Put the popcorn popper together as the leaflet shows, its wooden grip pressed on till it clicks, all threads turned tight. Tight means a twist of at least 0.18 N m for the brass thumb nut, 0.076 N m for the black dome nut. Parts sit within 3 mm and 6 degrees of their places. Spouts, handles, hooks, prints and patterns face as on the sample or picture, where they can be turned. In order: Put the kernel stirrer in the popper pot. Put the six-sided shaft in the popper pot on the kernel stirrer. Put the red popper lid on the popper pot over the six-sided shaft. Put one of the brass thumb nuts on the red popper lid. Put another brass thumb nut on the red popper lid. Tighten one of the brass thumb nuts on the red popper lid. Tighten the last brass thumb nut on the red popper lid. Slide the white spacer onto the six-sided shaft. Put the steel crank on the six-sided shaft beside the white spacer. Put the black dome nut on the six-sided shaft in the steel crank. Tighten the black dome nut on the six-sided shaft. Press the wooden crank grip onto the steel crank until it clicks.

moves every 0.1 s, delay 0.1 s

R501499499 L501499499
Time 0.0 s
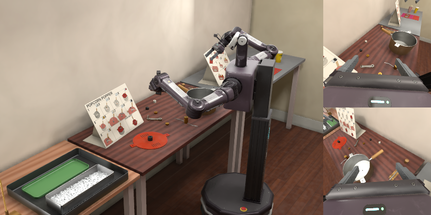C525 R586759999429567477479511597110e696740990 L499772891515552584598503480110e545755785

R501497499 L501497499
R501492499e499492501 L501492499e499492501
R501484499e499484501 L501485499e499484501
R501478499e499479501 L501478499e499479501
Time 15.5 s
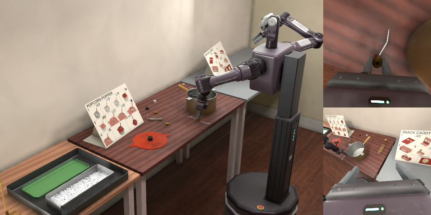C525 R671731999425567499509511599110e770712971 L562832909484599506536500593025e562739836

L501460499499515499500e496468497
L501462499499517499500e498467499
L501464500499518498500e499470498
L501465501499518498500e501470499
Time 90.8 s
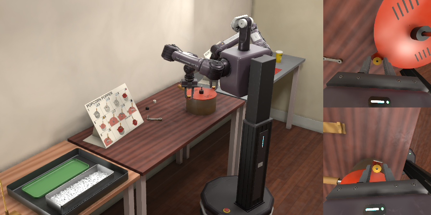C525 R595806982500600500592500461036e659699992 L547807940500600500599500511036e512706882

R501499499501447501500 L501499499500447500500
R501499499500447500500e500505502 L501499500500447500500
R501499499500447500500 L501500499500447500500e501503503
R501500499500446501500e499501500 L500500499500446500500e501498502
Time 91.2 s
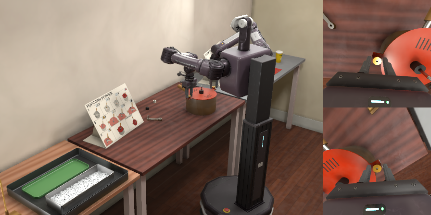C525 R595806982499600500591501541036e659698992 L547806940500600500560499580036e511710881

R500499499500446501500e499501500 L500499499500446500500
R501500499500447500500e499504501 L501499499500447500500e501501502
R501499499501447500500e499503501 L501499499500447500500e502498503
R501499499500446501500 L500499499500446500500
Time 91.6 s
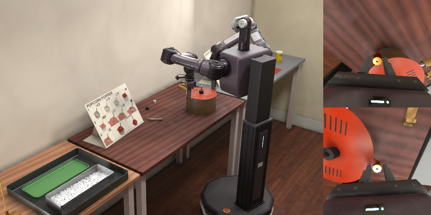C525 R595806981500600499533501594036e659699992 L547806940500600500483500599036e511710881

R500499499500446501500e499502501 L500500499500446500500e501499503
R500499499500447501500 L500500499500447500500e502496503
R501500499500447500500e497501500 L501499499500447500500
R501500499500446500500 L501499499500447500500e501501502
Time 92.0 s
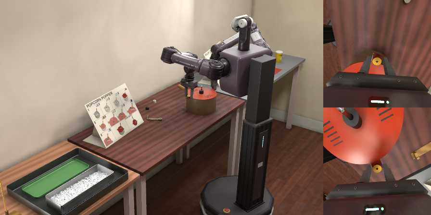C525 R595806981499600499454501589036e659699992 L547806940500600500416500555036e511709882

R500499499500447500500e498502501 L500499499500447500500e502499503
R500499500501447501500 L501499499500446500500
R501500500500450501500e497499499 L501500499500450500500
R501499499500469500500 L500500499500469500500
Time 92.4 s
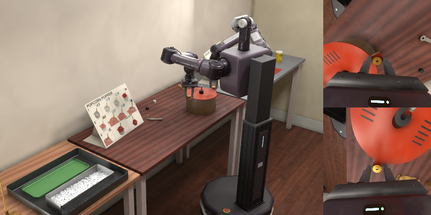C525 R595806982500600499404500527036e659698992 L547806940500600500403500477036e511710882

R501499499500490500500 L500499499
hold
R501500499500500500464 L502500499500500500464
hold
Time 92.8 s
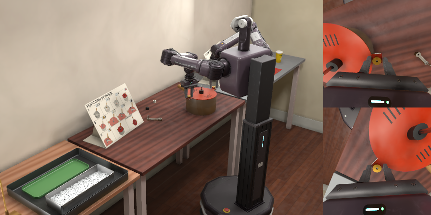C525 R595806982500600499400500500036e659698992 L547806940500600500413499451036e510712881

hold
L500499499
hold
hold
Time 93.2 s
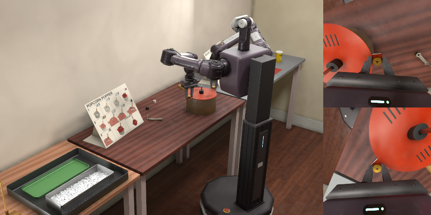C525 R595806982500600499400500500024e659698992 L547807940500600500413499451032e510712882

R501499499500504500500 L500499499500504500500
R501499499500523500500 L500499499500523500500e501494501
R501499499500543500500 L501499499500543500500
R501499499500551499500 L501499499500551500500e503490503
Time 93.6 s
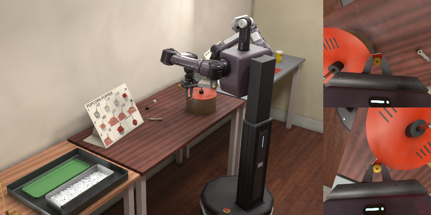C525 R595806981500600499401500515023e659699992 L547807940500600500406500465024e511711882

R500499499500553499500 L501499499500553500500
R500499499500554499500 L501499499500554500500
R500499499500553499500 L501499499500553500500e504489503
R500499499500553500500 L501499499500553500500
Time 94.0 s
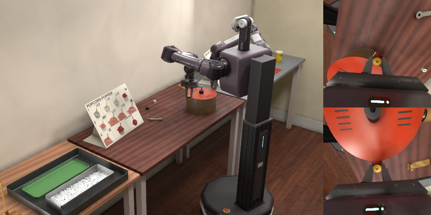C525 R595806982499600499442500581023e661704994 L547807940499600500409500542024e512707882

R500499499500553500500e501508502 L501499499500554500500
R500499499499553500500 L501499499500554500500
R500499499499554500500 L501499499500553500500e506488505
R500499499499554500500 L501499499500553500500
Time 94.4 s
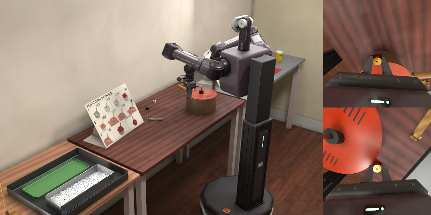C525 R595806982499600500519501598023e663708995 L547807940500600500469499595024e513702883

R501499499499553500500 L501499499500553500500
R501499499499553500500e498499500 L501499499500553500500e507489504
R501499498499554500500 L501499499500554500500
R501499498500553500500e498503500 L500499499500554500500e502498502
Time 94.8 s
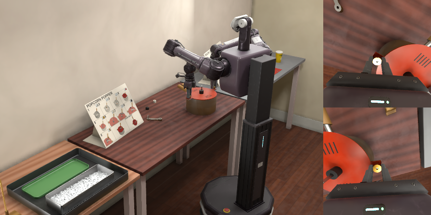C525 R595806982499600500578501562023e663710995 L547807940500600501538499592024e516697884

R501499499499553500500e496497499 L500499499500553500500e500502501
R500499499499554500500 L500499499500553500500e499504501
R501499499500553499500e496502500 L500499499500553500500
R501499499500553499500e495497499 L500499499500553500500e500502502
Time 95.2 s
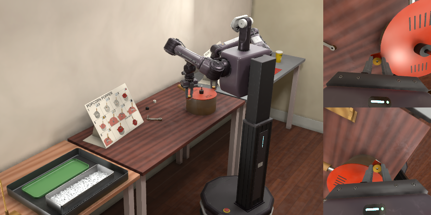C525 R595806982499600500597501475023e663710995 L547807940501600500597499526024e516696885

R501499499499554499500 L500499498500553500500
R501499499499554499500e498503500 L500499498500553500500e499504501
R501499499499553499500e495497499 L500499499500554501500
R501499499499553499500 L500499499500554500500e500501502
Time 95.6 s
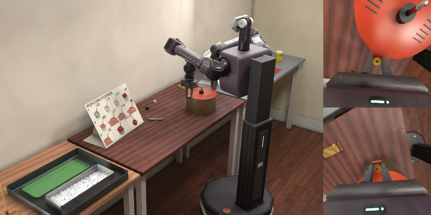C525 R595806982499600500557501418023e663711995 L547807940501600500590499457024e516696885

R501499499499554499500e498503500 L500499499500554500500e499503501
R501499499499554499500e496497499 L500499499500553500500
R501499499499553500500 L500499499500553500500e500501501
R501499499499553500500 L500499499500553500500
